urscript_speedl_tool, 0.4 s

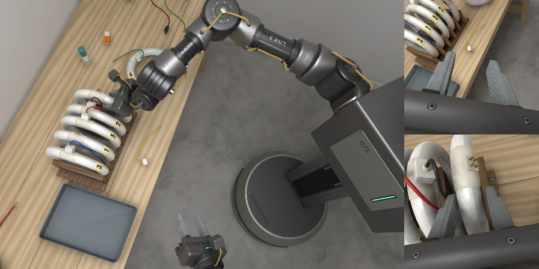R -215 946 420, -67 72 20, 30 2 95, 37. L 39 836 45, -31 52 80, 87 50 2, 43. Camera 1141, 9 95 31, 100 -9 0

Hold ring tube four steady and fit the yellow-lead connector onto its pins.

speedl(in_tool([-0.001, 0.001, -0.001, 0.00, 0.00, 0.00]), a=5) # right
rq_move(254) # right
speedl(in_tool([0.000, 0.000, 0.000, 0.00, 0.00, 0.00]), a=5) # left
rq_move(156) # left
